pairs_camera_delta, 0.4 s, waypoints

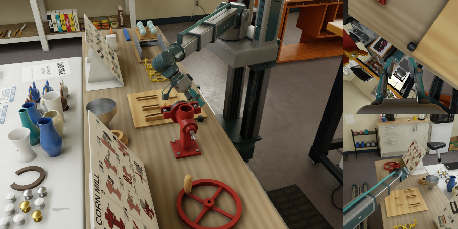R 112 -46 1267, 64 73 22, -39 6 92, 38. Base. Camera 771, -1 -82 -58

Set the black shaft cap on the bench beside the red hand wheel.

position x=+8 y=+13 z=+7 rotation rx=-7.2 ry=-35.3 rz=+7.7
